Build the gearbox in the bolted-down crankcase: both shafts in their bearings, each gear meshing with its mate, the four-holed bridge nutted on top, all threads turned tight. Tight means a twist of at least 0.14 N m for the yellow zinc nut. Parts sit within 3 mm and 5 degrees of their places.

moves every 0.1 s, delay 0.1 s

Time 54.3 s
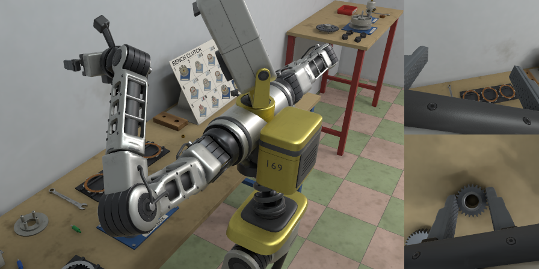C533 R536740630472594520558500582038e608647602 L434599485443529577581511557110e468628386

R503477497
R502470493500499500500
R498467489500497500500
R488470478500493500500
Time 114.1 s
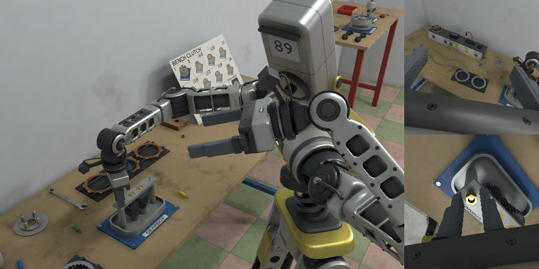C533 R439712485500600500441500581023e479661545 L497600402405529515519511598110e591628355

R500500500500447500500
R500500500500447500500
R500500500500446500500
R500500500500446500500
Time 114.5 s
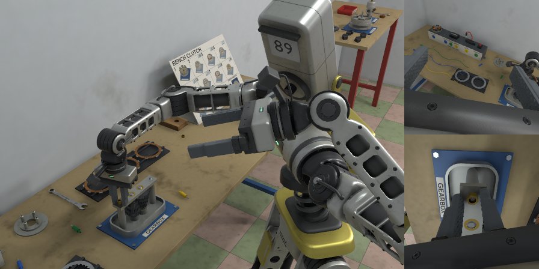C533 R439712485500600500403500524023e479660546 L497600402405529515519511598110e591628355

R500500500500447500500
R500500500500447500500
R500500500500447500500
R500500500500446500500
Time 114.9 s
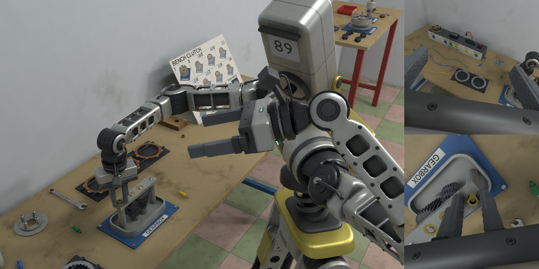C533 R439712485500600500422500438023e478658546 L497600402405529515519511598110e591628355

R500500500501446500500
R499500500501447500500
R499500499500447500500
R500500500500447499500
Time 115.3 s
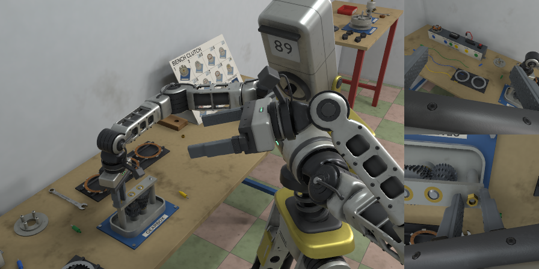C533 R438712485500600500491500400023e478657546 L497600402405529515519511598110e591628355

R501500500500458499477
R500500500500480500500
R500500500
hold
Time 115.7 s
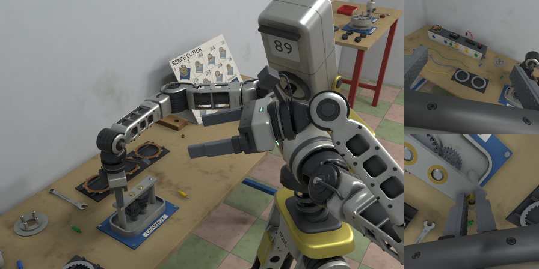C533 R438712485500600500528500404012e478656546 L497599402405529515519511598110e591628355

R500500500500512500500
R500500500500533500500
R500500500500548500500
R500500500500553500500
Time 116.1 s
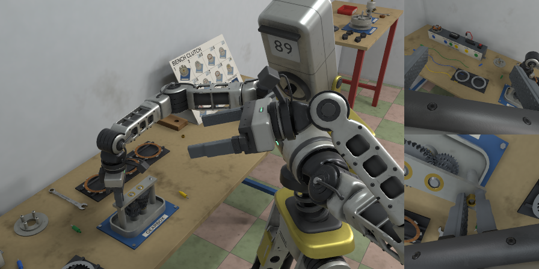C533 R438712485500600500486500401012e478657546 L497600402405529515519511598110e591628355

R500500500500554500500
R500500500500553500500
R500500501500553500500
R500500501500553500500
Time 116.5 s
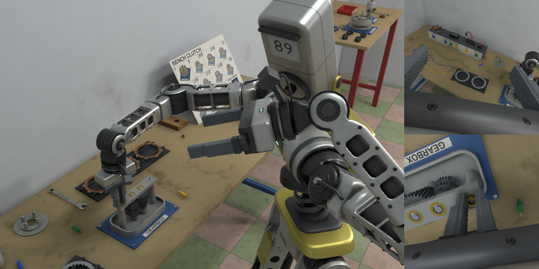C533 R438712485500600500419500441012e478658545 L497600402405529515519511598110e591628355

R501500501500554500500
R501500501500554500500
R501500501500553500500
R501500501500553500500
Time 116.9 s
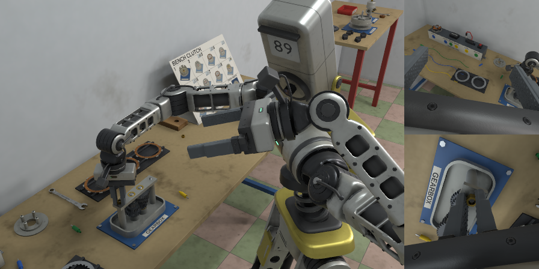C533 R438712485500600500402500518012e478659545 L497600402405529515519511598110e591628355

R501500501500553500500e501508499
R502500501501553500500
R502500501500554500500
R502500501500554500500
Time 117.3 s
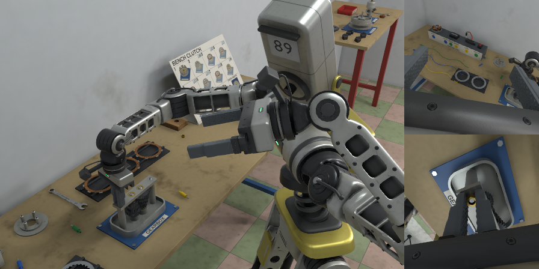C533 R438713485499600500445500584012e479662545 L497600402405529515519511598110e591628355

R502500501500553499500
R502500501500553499500
R502500500500553500500
R502500500500553500500
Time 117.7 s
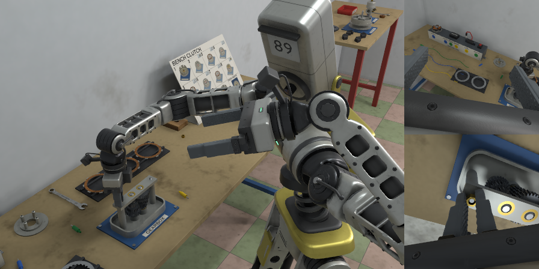C533 R438713485499600500522500598012e479663545 L497600402405529515519511598110e591628355

R502500500500553499500
R502500500500553500500
R502500500500554500500
R502500499499554500500
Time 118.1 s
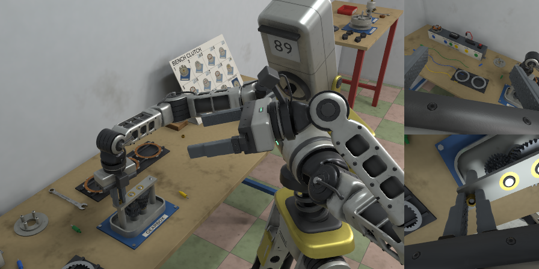C533 R438713486499600501580500560012e479665544 L497600402405529515519511598110e591628355

R502500499499553500500
R502500499499553500500
R501500499499541500500
R501500499500520500500
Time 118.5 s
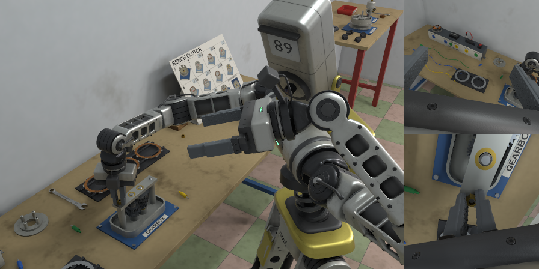C533 R438713486500600500598500481012e480668544 L497600402405529515519511598110e591628355

hold
hold
R501500499500499500511
hold
